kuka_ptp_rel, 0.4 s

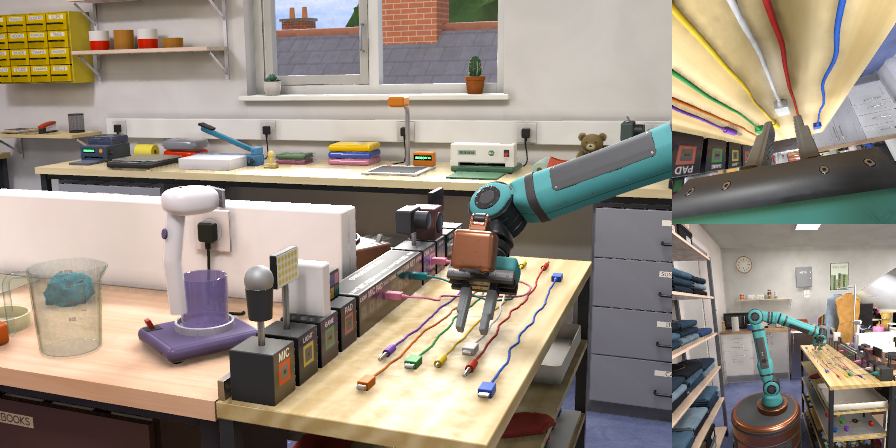R joints -20 -14 126 47 74 -106, 414 294 43, -23 67 -71, -95 -33 0, 28. Base. Camera -344 1385 471, 68 -70 -19, -72 -69 -3

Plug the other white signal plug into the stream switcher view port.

PTP_REL {A1 -0.53, A2 0.60, A3 1.47, A4 0.61, A5 -1.76, A6 -1.27}
